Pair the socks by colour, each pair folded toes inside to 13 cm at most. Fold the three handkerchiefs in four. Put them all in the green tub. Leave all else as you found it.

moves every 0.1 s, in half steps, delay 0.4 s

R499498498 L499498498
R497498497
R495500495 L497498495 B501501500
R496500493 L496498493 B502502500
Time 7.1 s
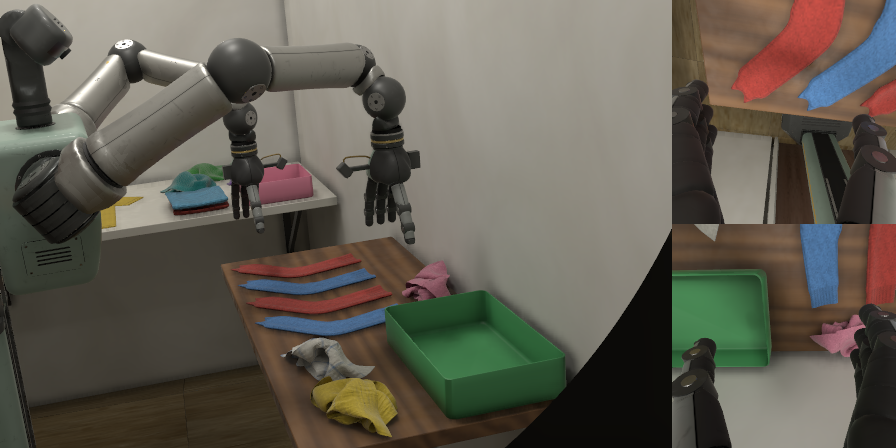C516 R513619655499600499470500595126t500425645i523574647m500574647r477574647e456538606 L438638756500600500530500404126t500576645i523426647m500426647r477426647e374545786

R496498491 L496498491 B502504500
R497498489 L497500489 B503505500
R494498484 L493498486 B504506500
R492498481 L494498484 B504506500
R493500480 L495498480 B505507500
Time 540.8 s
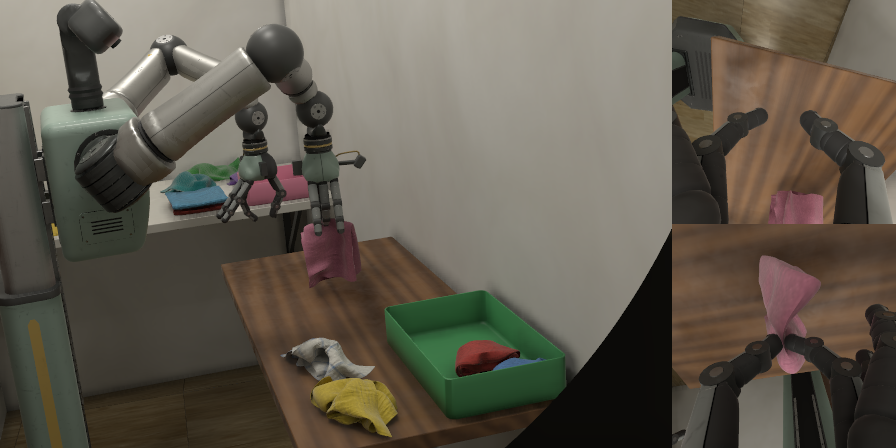C516 R480631719500600499513499401000t500490644i523578645m500508645r477578645e468536649 L442642782500600500592500538029t500524645i523399631m500477647r477398630e390547829

hold
hold
hold
hold
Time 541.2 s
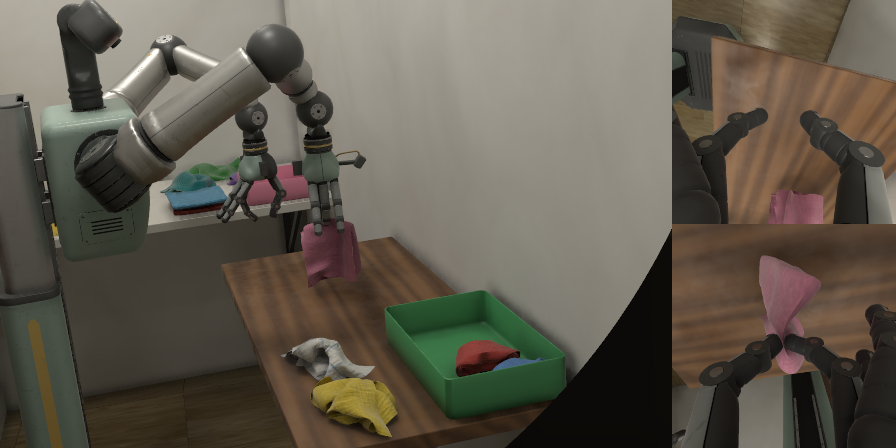C516 R480631719500600499513499401000t500490644i523578645m500508645r477578645e468536649 L442642782500600500592500538029t500524645i523399631m500477647r477398630e390547829

hold
hold
hold
hold
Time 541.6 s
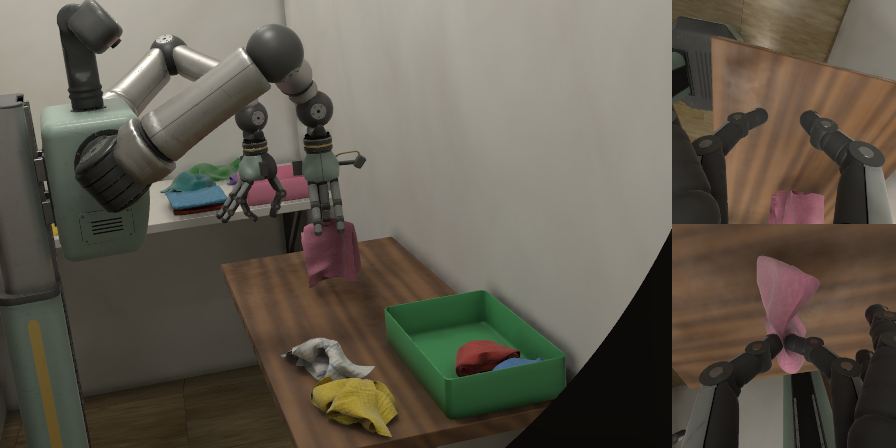C516 R480631719500600499513499401000t500490644i523578645m500508645r477578645e468536649 L442642782500600500592500538029t500524645i523399631m500477647r477398630e390547829

R500496494501502498500
R503492490502506499500
R504490486502508499500
R506488483502508499500
R507486481502510499500
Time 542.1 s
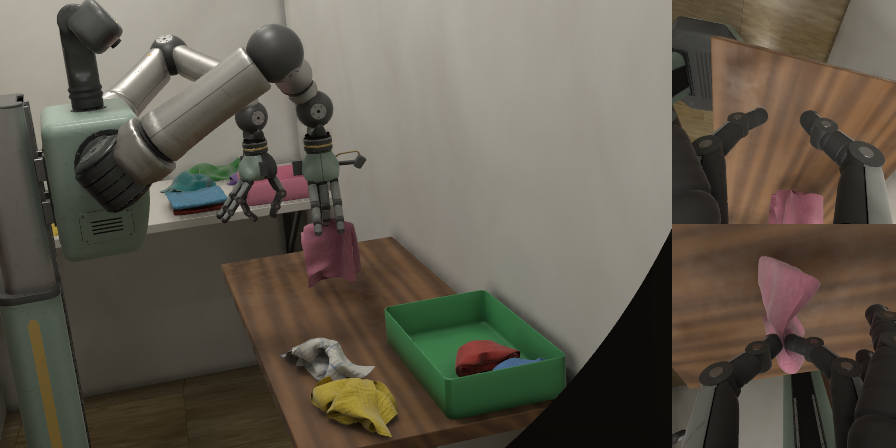C516 R480631719500600499512499401000t500490644i523578645m500508645r477578645e468536649 L442642782500600500592500538029t500524645i523399631m500477647r477398630e390547829

R507486479502512499500
R508484475502514499500
R511482474503516497500
R511480472503516497500
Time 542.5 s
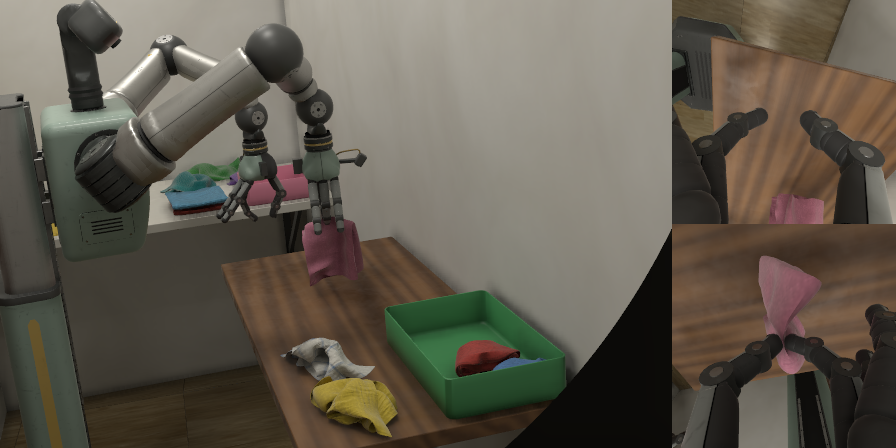C516 R482629716501600501507501400000t500490644i523578645m500508645r477578645e468536644 L442642782500600500592500538029t500524645i523399631m500477647r477398630e390547829

R512480468503516497500
R513480464505518497500
R514482462505520497500
R516482461505522497500
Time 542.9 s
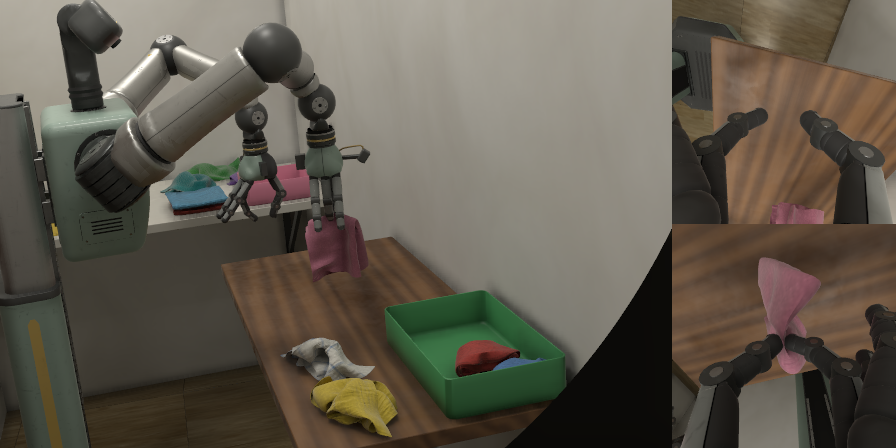C516 R484625711503600503494503400000t500490644i523578645m500508645r477578645e467535638 L442642782500600500592500538029t500524645i523399631m500477647r477398630e390547829

R519482459505522497500e485486463
R520484456503522497500e477478461
R519486451503524497500e482488458
R521488450505524497500e489504456
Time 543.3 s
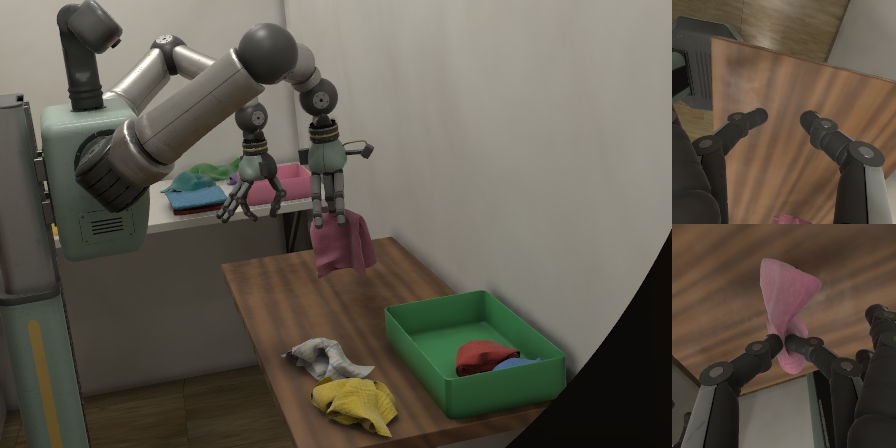C516 R487622704506600505482506402000t500490644i523578645m500508645r477578645e466535628 L442642782500600500592500538029t500524645i523399631m500477647r477398630e390547829

R524492446504524499500e491510456
R527494443502526501500
R530494442502528501500
R531494436502528501500
